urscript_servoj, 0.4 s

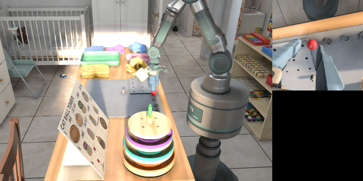R joints 36 24 135 0 21 8, 333 -222 67, 0 0 -100, 70 72 0, 50. Torso joints 170. Base. Camera 977 1077 823, -33 -82 -47, -93 37 1
servoj([0.6309, 0.4174, 2.3524, -0.0027, 0.3721, 0.1457])
rq_move(112)
set_torso([0.170])
set_base([0.000, 0.000, 0.0000])

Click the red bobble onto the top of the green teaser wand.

servoj([0.6326, 0.4407, 2.3521, -0.0064, 0.3489, 0.1484])
set_base([0.000, 0.000, 0.0001])
